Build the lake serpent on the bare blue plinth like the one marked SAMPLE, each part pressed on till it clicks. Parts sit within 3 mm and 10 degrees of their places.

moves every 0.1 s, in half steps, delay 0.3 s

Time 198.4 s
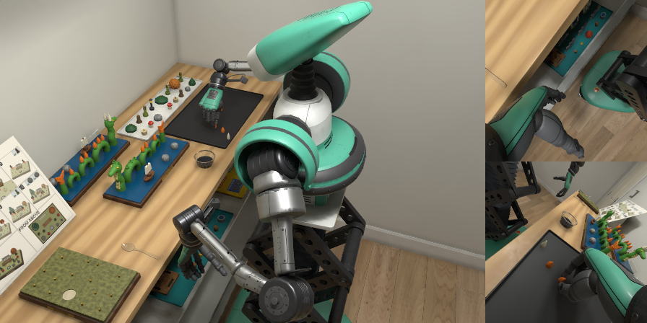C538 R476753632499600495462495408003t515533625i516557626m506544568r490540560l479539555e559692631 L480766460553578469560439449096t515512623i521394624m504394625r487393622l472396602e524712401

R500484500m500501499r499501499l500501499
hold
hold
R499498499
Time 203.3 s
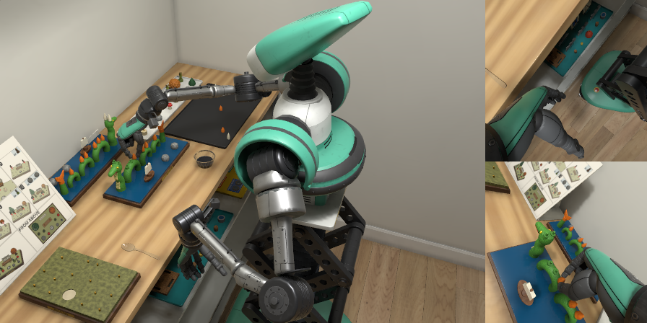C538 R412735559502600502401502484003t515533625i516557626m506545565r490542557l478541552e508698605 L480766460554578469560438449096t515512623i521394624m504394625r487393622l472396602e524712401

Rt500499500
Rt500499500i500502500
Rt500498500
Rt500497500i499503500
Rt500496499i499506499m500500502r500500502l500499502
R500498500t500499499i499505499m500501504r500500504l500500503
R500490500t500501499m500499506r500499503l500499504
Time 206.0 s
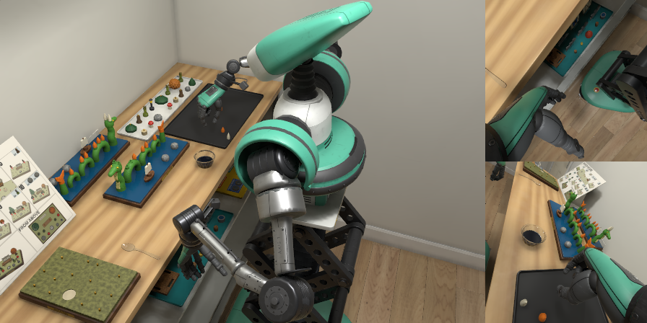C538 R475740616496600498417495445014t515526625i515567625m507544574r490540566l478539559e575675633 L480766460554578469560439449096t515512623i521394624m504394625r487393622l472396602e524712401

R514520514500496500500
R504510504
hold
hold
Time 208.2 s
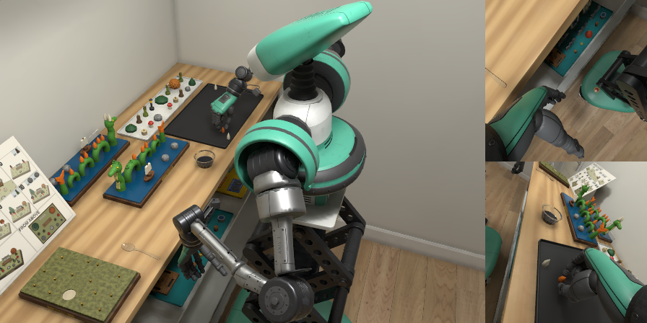C538 R484754625496600497421495439005t515532624i515562625m507543574r490540566l478539559e578672632 L480766460553578469560439449096t515512623i521394624m504394625r487393622l472396602e524712401

Rt501506497i501493497m500500497r500500497l501501498
hold
Rt501509498i501492498m500500497r500500497l501500497
Rt501507499i501494499m500500497r500500497l500500498
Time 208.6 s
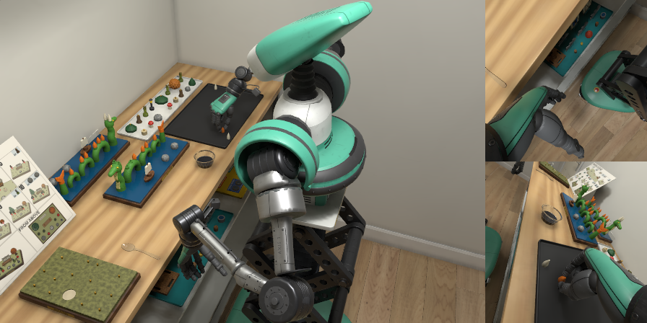C538 R484754625496600497421495439003t515534625i516559626m507543574r490540566l478539559e578672632 L480766460553578469560439449096t515512623i521394624m504394625r487393622l472396602e524712401

Rm500500497r500500497l500500498
R500498500t500508498i501493498m500500497r500500497l500500498
R500494500t501508498m500500497r500501498l500501498
R500488500m500500497r500501498l500501498
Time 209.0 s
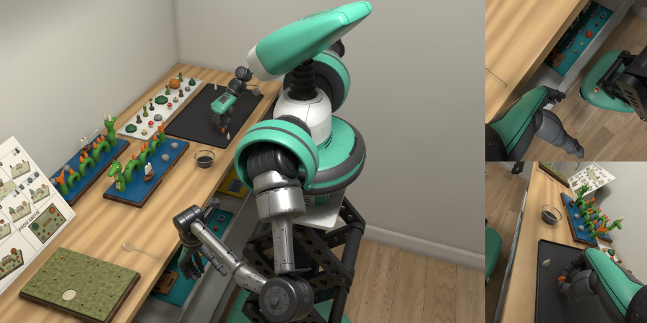C538 R484754625496600497421495439002t515534624i516559626m507544570r490540562l479540556e578672632 L480766460553578469560439449096t515512623i521394624m504394625r487393622l472396602e524712401

R500484500m500501498
R500482500
R500484500r500501499
R500490500
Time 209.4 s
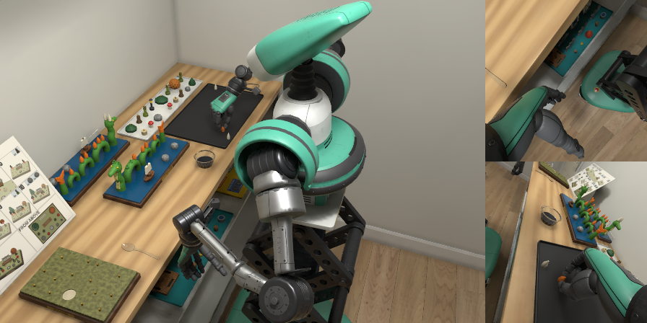C538 R484752625496600497421495439002t515535624i516559626m507544566r490541559l478541553e579671632 L480766460554578469560438449096t515512623i521394624m504394625r487393622l472396602e524712401

hold
hold
hold
R491494492500502500500
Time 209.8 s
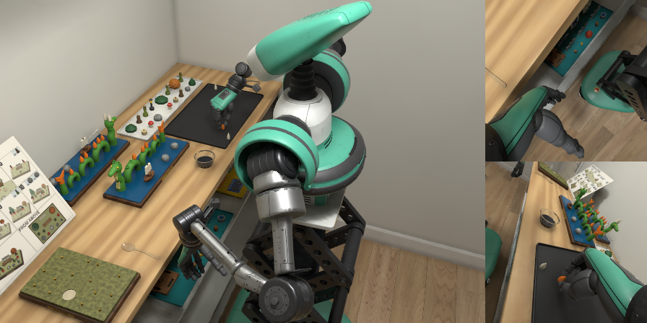C538 R484749625496600497421495439002t515535624i516559626m507545565r490541558l478541553e579670632 L480766460553578469560438449096t515512623i521394624m504394625r487393622l472396602e524712401

R480488480500504500500
R463478463499508501500
R447470448497510503500
R435464435499512504500
R427464428499514504500
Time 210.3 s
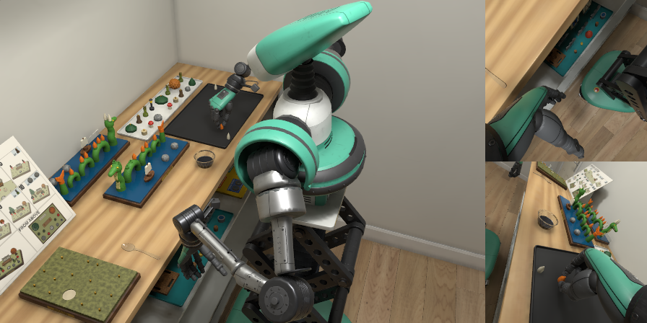C538 R482748623496600497420495440002t515535624i516559626m507545565r490541558l478541553e579671632 L480766460553578469560438449096t515512623i521394624m504394625r487393622l472396602e524712401

R425464428497514503500e449544503
R423464427497516503500
R425466426499516504500
R425470426499516504500
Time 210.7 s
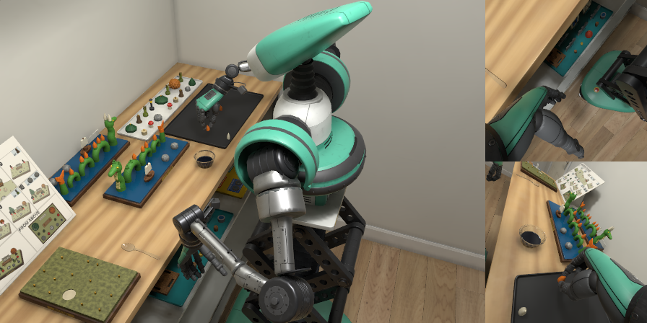C538 R469741610494600496415492448002t515535624i516559626m507545565r490541558l478541553e573679633 L480766460553578469560439449096t515512623i521394624m504394625r487393622l472396602e524712401

R425472426499516504500
R423472424499516504500
R423472424497514506500
R425474426499514504500
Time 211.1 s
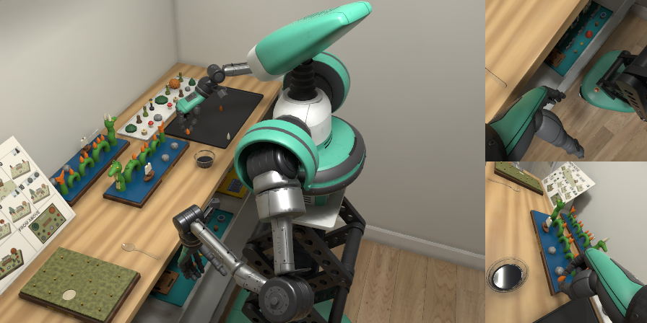C538 R452734594491599495410490458002t515535624i516559626m507545565r490541558l478541553e558689632 L480766460553578468560438449096t515512623i521394624m504394625r487393622l472396602e524712401

R423480427497516503500
R423484424499516504500
R423494424499516504500
R426500427499516504500e422510442
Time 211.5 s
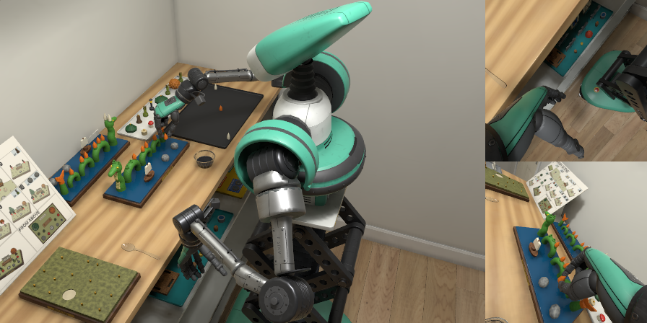C538 R435728577488599495406487468002t515535624i516559626m507545565r490541558l478541553e538697626 L480766460553578468560438449096t515512623i521394624m504394625r487393622l472396602e524712401

R439508440499512504500
R454514455500508503500
R473516473500506503500
R489514489
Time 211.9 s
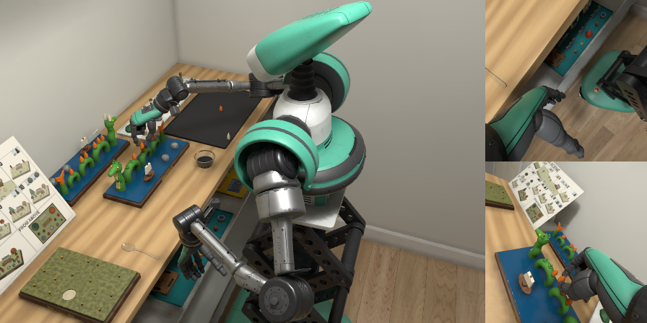C538 R417726561485599495403484480002t515535624i516559626m507545565r490541558l478541553e518701613 L480766460553578468560438449096t515512623i521394624m504394625r487393622l472396602e524712401

R499510499
hold
hold
hold
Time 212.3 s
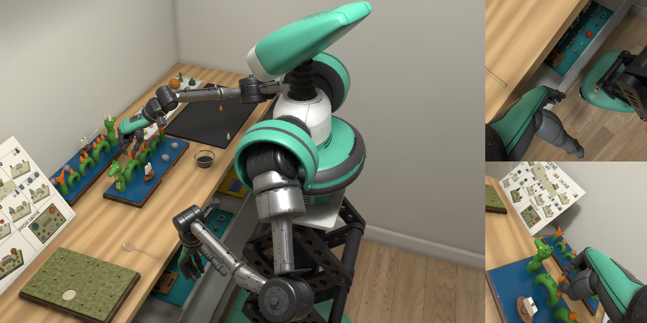C538 R410728554483598496403483484002t515535624i516559626m507545565r490541558l478541553e512702607 L480766460553578468560438449096t515512623i521394624m504394625r487393622l472396602e524712401

R500506500501500501500
R500514500503500503500
R501518499
R501518499
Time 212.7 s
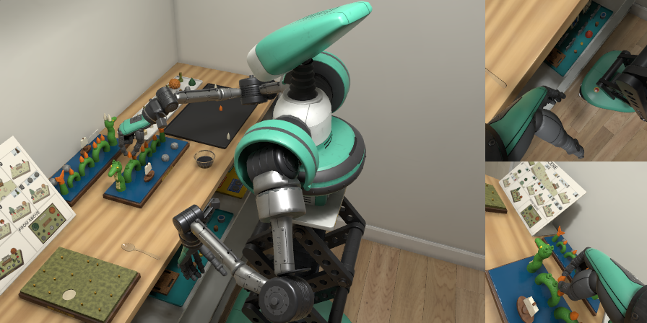C538 R411729554483598496403482484002t515535624i516559626m507545565r490541558l478541553e512703607 L480766460553578469560438449096t515512623i521394624m504394625r487393622l472396602e524712401

R500518500
R500516500
R500512500
R500512500
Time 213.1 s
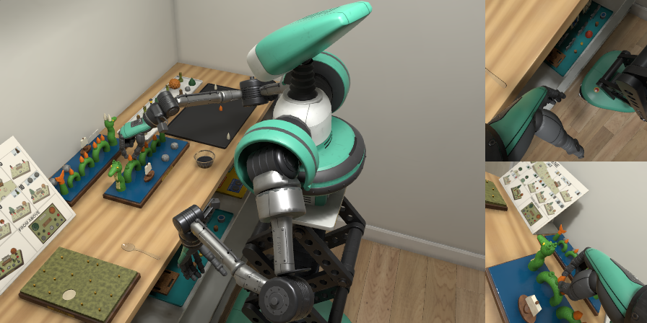C538 R411732554482598497403481484002t515535624i516559626m507545565r490541558l478541553e513704606 L480766460554578469560438449096t515512623i521394624m504394625r487393622l472396602e524712401

hold
R500510500500500500500
Ri501491497m500500499r499501499l500501499
hold
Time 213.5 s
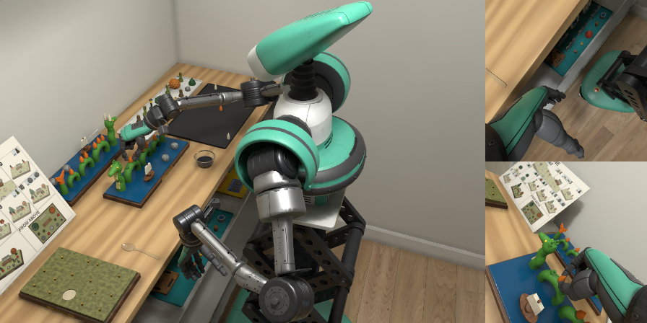C538 R411735554481598497403481484002t515535624i516559626m507545565r490541558l478541553e514705606 L480766460553578469560439449096t515512623i521394624m504394625r487393622l472396602e524712401

R500500500
R500494500
R500492500
R500492500t501506498i501493498
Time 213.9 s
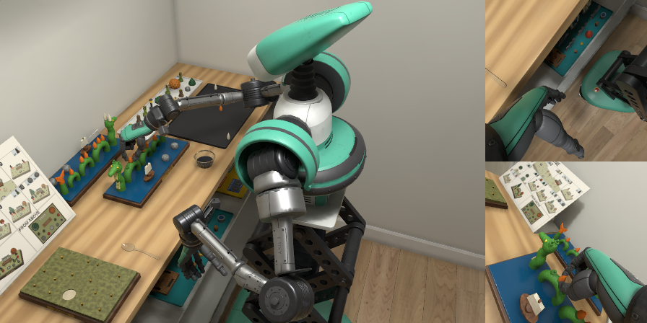C538 R411735554481598497403480484002t515535624i516559626m507545565r490542557l478541552e514705606 L480766460553578469560439449096t515512623i521394624m504394625r487393622l472396602e524712401

Rt501505499i501495499m500499501r500500501l501499501
Rm500499502r500499502
Rt501507498l501499501
Rt501506498l500499501
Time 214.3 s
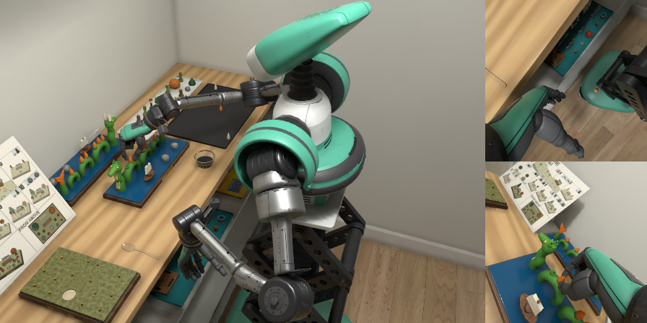C538 R410734554481598497403481484002t515534625i516558625m507545565r489542557l478542552e513705606 L480766460554578469560438449096t515512623i521394624m504394625r487393622l472396602e524713401

Rt500504499i500497499r500500501l500500501
R500502500t500501500i500499500r500501500l500501500
R500504500t500499500i500501500r500500499
Rt500499500l500500499
Rt500498500i500502500
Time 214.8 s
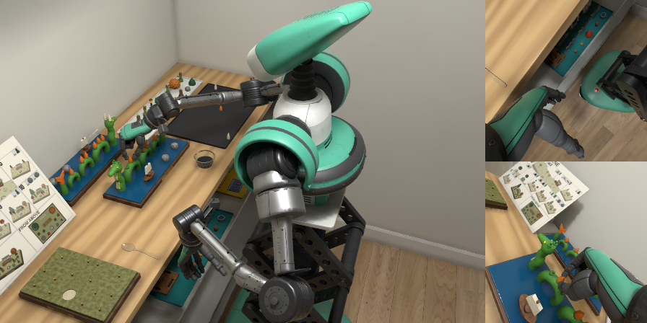C538 R410733554481598497403481484002t515534625i516558626m507544566r490541559l478540554e513705606 L480766460553578469560438449096t515512623i521394624m504394625r487393622l472396602e524712401

Rt500497500i499503500
Rt500496500i499505500m500500501r500500501l501500501
Rt500498500m500500502r500498503l501499504
Ri500502500r500498503
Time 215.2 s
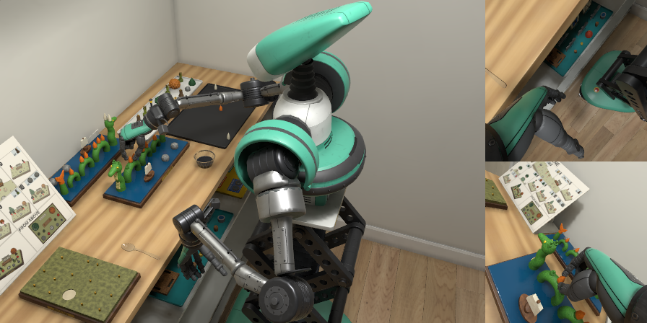C538 R410734554481598497403481484005t515532625i516560626m507544567r490541558l478541553e514705606 L480766460553578469560438449096t515512623i521394624m504394625r487393622l472396602e524712401

R500492500m499500502r500498503l500499504
R500484500m499500502r500500502l501499503
R503468503m500500502r500500502l500500502
R507456510m500500502r500500502
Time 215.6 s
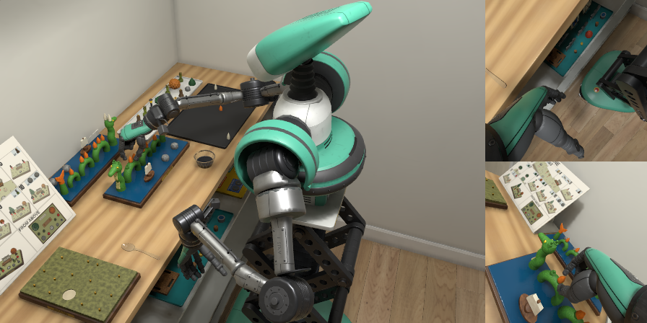C538 R411734554481598497403481484010t515529625i515564626m507544568r490539561l478540557e514705606 L480766460553578469560438449096t515512623i521394624m504394625r487393622l472396602e524712401

R519456530501500499500m500500502r500500502l500500501
R531464551m500500502r500501501e530478541
R546478573500502497500t500497500i499503500m500500502r500501501
R557492590m500500502r500501501
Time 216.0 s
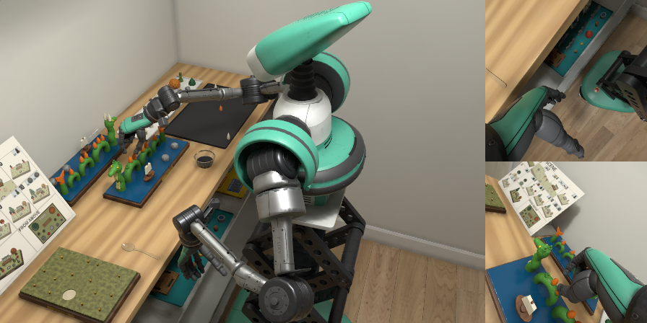C538 R411728555481598497403481484009t515529625i515564626m506544571r490539564l478539559e513703608 L480766460554578469560438449096t515512623i521394624m504394625r487393622l472396602e524712401

R563504599500500494500m500500502
R563504599
R563502599501500496500
R563504599501500496500
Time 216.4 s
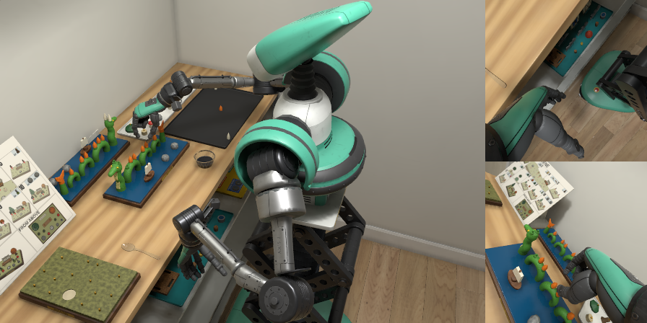C538 R422723572482598497403482485013t515527625i515566626m506544574r490540566l478539560e524699618 L480766460554578469560438449096t515512623i521394624m504394625r487393622l472396602e524712401

R563506599500500494500e585458536
R563510599500502494500
R560514599
R560522596501500496500
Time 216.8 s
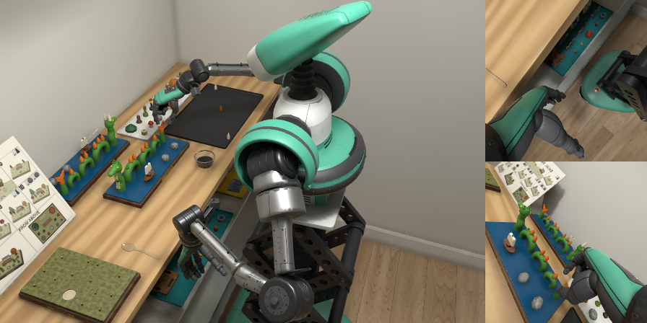C538 R436724594485599498402485485014t515527625i515567626m507544574r490540566l478539560e543695628 L480766460554578469560439449096t515512623i521394624m504394625r487393622l472396602e524712401

R560528596
R560532596499500496500
R560534596499502496500
R559534594501502496500
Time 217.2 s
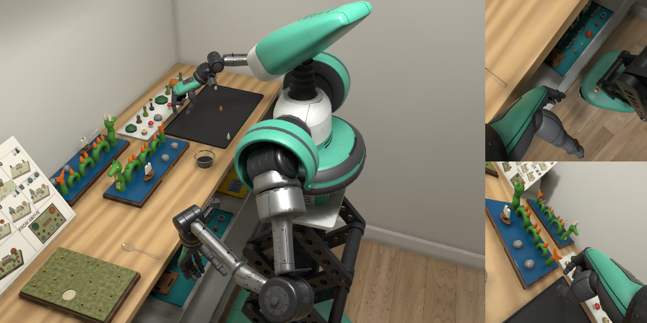C538 R450728615488599499402488486014t515527625i515567626m507544574r490540566l478539560e561685633 L480766460554578469560439449096t515512623i521394624m504394625r487393622l472396602e524712401

R559534594501500496500
R560534596501500496500
R560532596501502496500
R557534593
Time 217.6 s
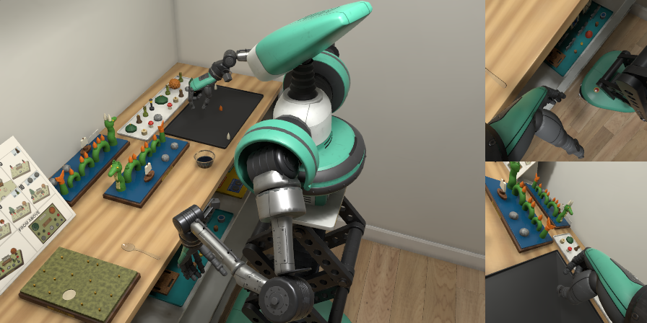C538 R463735636491600499401490486014t515527625i515567626m507544574r490540566l478539560e573677633 L480766460554578469560439449096t515512623i521394624m504394625r487393622l472396602e524712401

R550534580500500497500
R541532563500500497500
R527528541
R514520523501500499500
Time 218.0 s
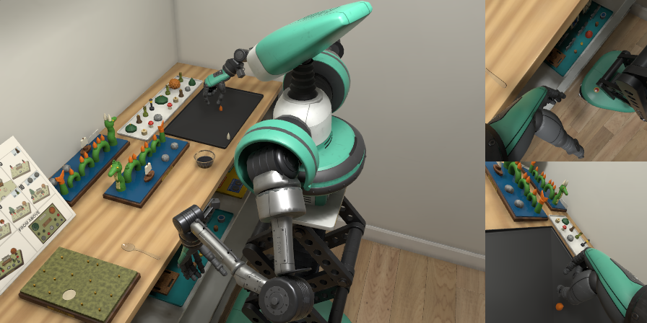C538 R476743657493600499401493487014t515527625i515567626m507544574r490540566l478539560e577672633 L480766460553578469560439449096t515512623i521394624m504394625r487393622l472396602e524712401

R506510508
hold
hold
R500506500
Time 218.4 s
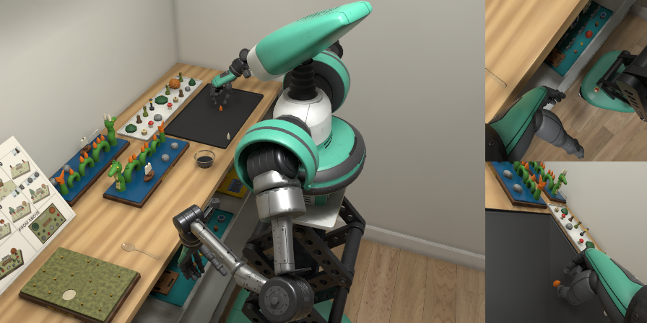C538 R481748665494600499401494487014t515527625i515567626m507544574r490540566l478539560e577674633 L480766460553578469560438449096t515512623i521394624m504394625r487393622l472396602e524712401

R501512501501500499500
R501520501
R501524501
R501520499
R500512500
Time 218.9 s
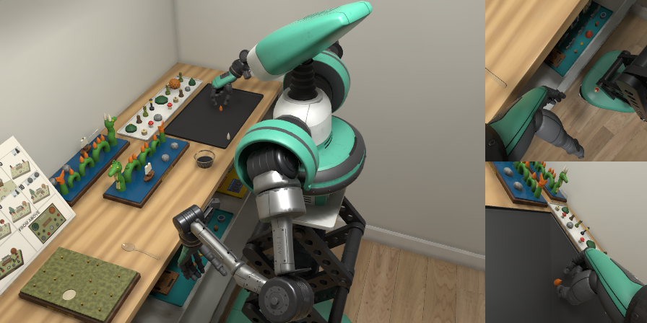C538 R481749665494600499401494487014t515527625i515567626m507544574r490540566l478539560e576675633 L480766460553578469560439449096t515512623i521394624m504394625r487393622l472396602e524712401

R500506500
hold
Rt500504500i501495500
Rt500507500i501493500
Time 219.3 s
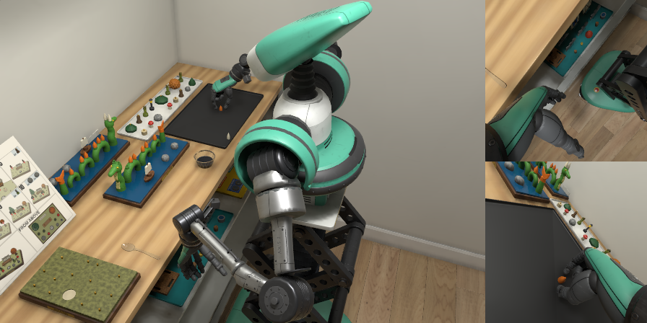C538 R482753665495600500401495487014t515526625i515567626m507544574r490540566l478539560e575677633 L480766460553578469560439449096t515512623i521394624m504394625r487393622l472396602e524712401

Ri501493500
Rt500507499i501493499
Rt500506500i501493500
Rt500502499i500497499
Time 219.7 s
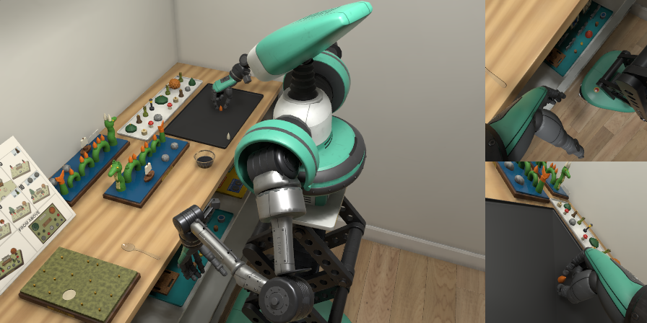C538 R482753665495600500401495487007t515530625i516562626m507544574r490540566l478539560e575677633 L480766460553578469560439449096t515512623i521394624m504394625r487393622l472396602e524712401

Rt501506498i501494498m500500498r500500499l501500499
Rt501509497i501492497m500500497r500500497l501500497
Rm500500497
Rm500500497r500500497l501500497
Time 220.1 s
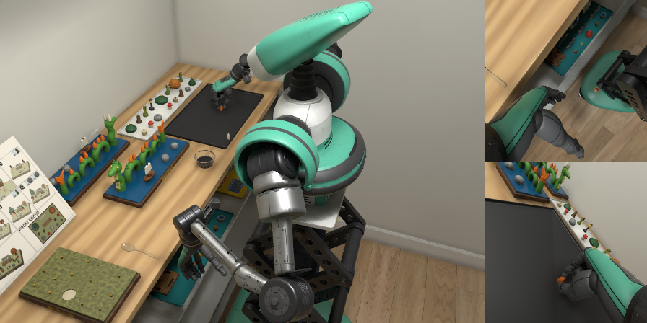C538 R482753665495600500401495487004t515532625i516558626m507544574r490540566l478539560e575677633 L480766460553578469560439449096t515512623i521394624m504394625r487393622l472396602e524712401

Rm500500497r500500497
R499498499m500500497l500500498
R499494499m500500497r500500497l500500498
R500488500t501507498i501493498m500500497r500501498l500501498
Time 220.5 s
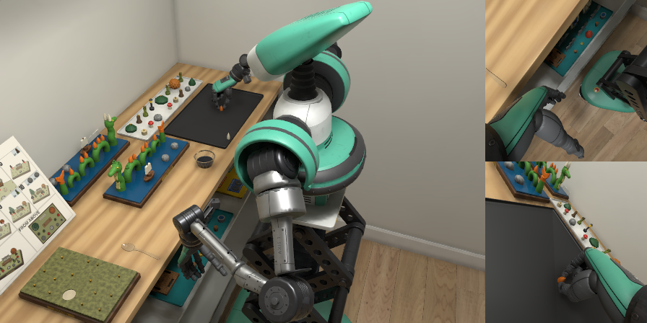C538 R482754665495600500401495487003t515533624i516557626m507544570r490540562l479539556e575677633 L480766460553578469560439449096t515512623i521394624m504394625r487393622l472396602e524712401

R500484500t501506499i501495499
R500482500r500502500l500501500
R500482500m500500501
Rt501505499i501494498r500500501l500500501
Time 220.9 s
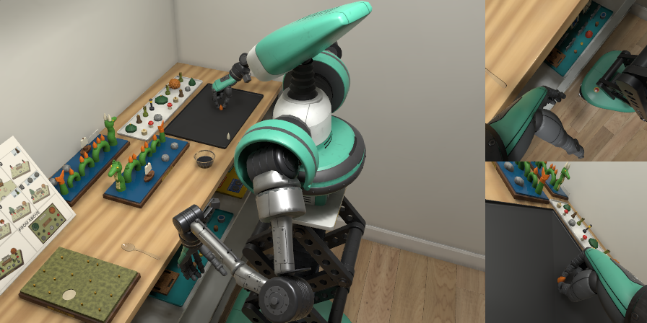C538 R482752665495600500401495487003t515533624i516558626m507544567r490540559l479540554e576676633 L480766460554578469560438449096t515512623i521394624m504394625r487393622l472396602e524712401

hold
R500500500
hold
R499498499
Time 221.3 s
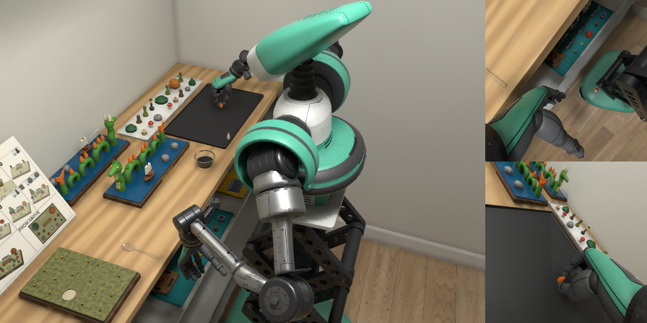C538 R482749665495600500401495487003t515533625i516558626m507544567r490541560l478540554e576674633 L480766460553578469560439449096t515512623i521394624m504394625r487393622l472396602e524712401

R493494487
R484488473
R470478451
R456470431
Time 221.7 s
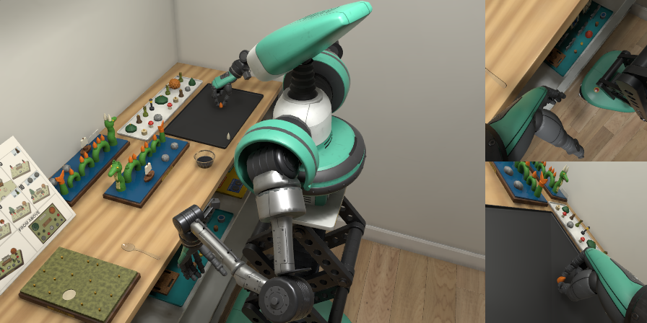C538 R481749665495600500401495487003t515533625i516558626m507544567r490541560l478540554e576674633 L480766460553578469560438449096t515512623i521394624m504394625r487393622l472396602e524712401

R447462414
R441458406500498503500
R439458403
R439458403
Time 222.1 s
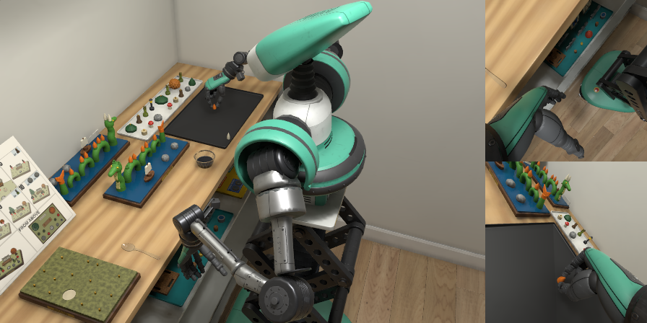C538 R474744653495600500401495487003t515533625i516558626m507544567r490541560l478540554e576674633 L480766460553578469560438449096t515512623i521394624m504394625r487393622l472396602e524712401

R439458403499500501500e458526503
R439458403
R439458403500500503500
R440462401
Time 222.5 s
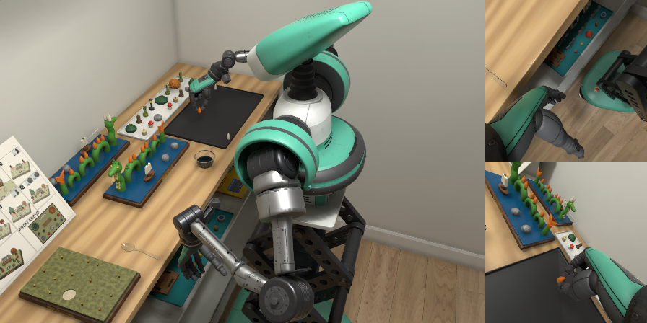C538 R460735631493600500401494486003t515533625i516558626m507544567r490541560l478540554e572678633 L480766460553578468560438449096t515512623i521394624m504394625r487393622l472396602e524712401

R440468401499498501500
R437476401497498503500
R436486400
R436494397500500503500
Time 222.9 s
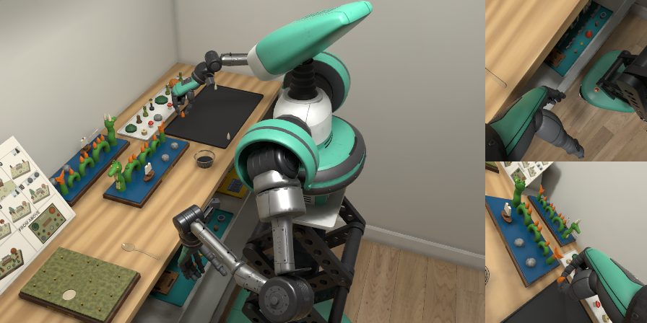C538 R447726610492600500401492486003t515533625i516558626m507544567r490541560l478540554e559686633 L480766460553578468560438449096t515512623i521394624m504394625r487393622l472396602e524712401

R434498396
R436500397e406520455
R437502396500498503500t501506498e413514451
R436504397t501507498i501493498e415512441
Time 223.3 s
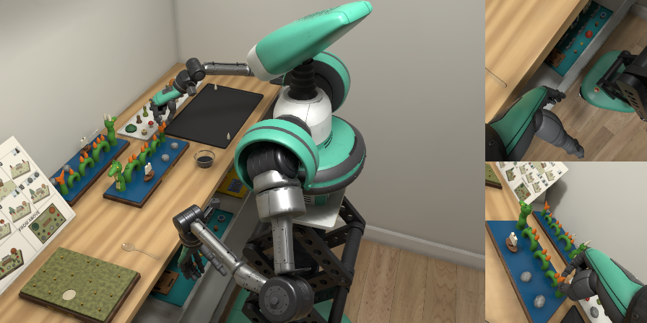C538 R432724587491600499402491485003t515533625i516558626m507544567r490541560l478540554e539694627 L480766460553578468560438449096t515512623i521394624m504394625r487393622l472396602e524712401

R437504399500500503500t501508498m500500499r499501499l500500499e419508434
R440506404500500503500i501492497r499501498
R453514423m500500498l500501498
R466520444
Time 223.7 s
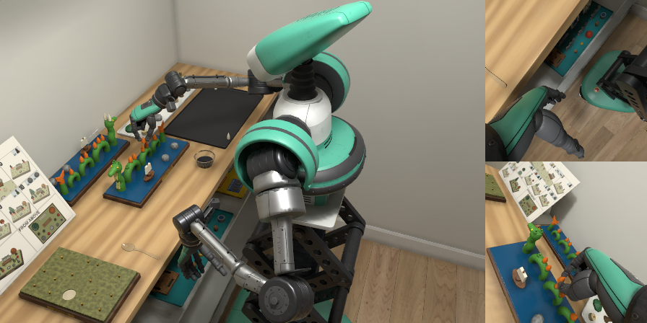C538 R420724568490600499402490485003t515533625i516558626m507544567r490541560l478540554e519698616 L480766460553578468560438449096t515512623i521394624m504394625r487393622l472396602e524712401

R481522470r500501499
R491516489
R499510499t501507498i501493498
R500504500499500501500t500505499i500495499r500499501l501500501
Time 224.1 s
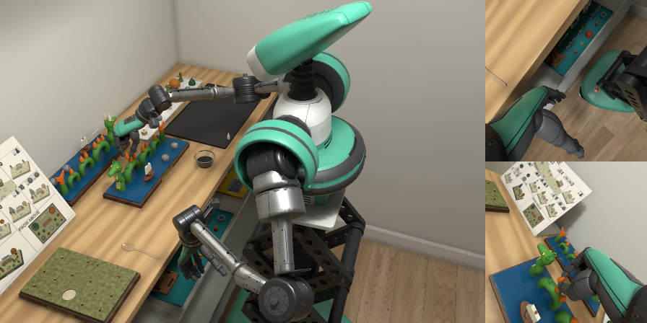C538 R408727549490599499402490484002t515533625i516557626m507544565r490542558l478541553e507699603 L480766460553578469560438449096t515512623i521394624m504394625r487393622l472396602e524712401

R501500501m500500501l501499501
Ri501494498m500500502r500499502l501499502
R500500500
R501508499
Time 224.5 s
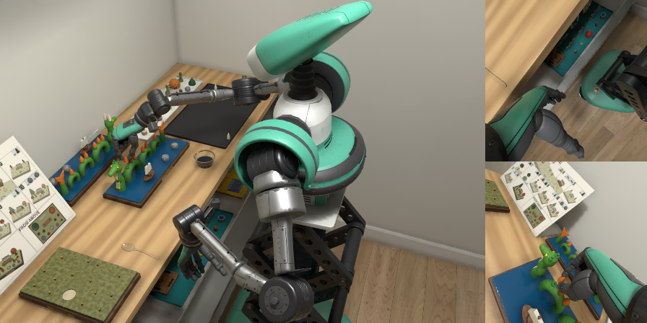C538 R408729549489599499402489485003t515533625i516558626m507544565r490542558l478541553e506700601 L480766460553578469560439449096t515512623i521394624m504394625r487393622l472396602e524712401

R501516499501498501500
R503518500
R501518501
R500520500
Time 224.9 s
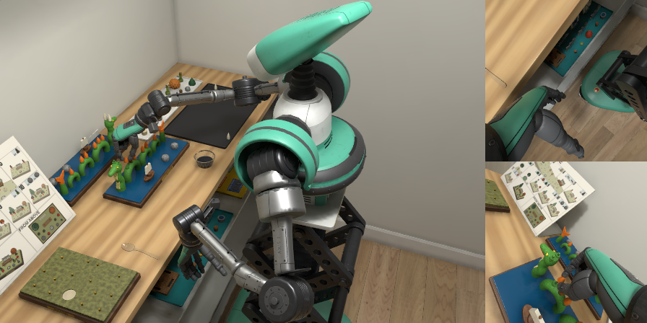C538 R408731548489599499402489484003t515533625i516557626m507544567r490541560l479540554e506701601 L480766460554578469560438449096t515512623i521394624m504394625r487393622l472396602e524712401

R500518500
R500512500
R501510501
hold
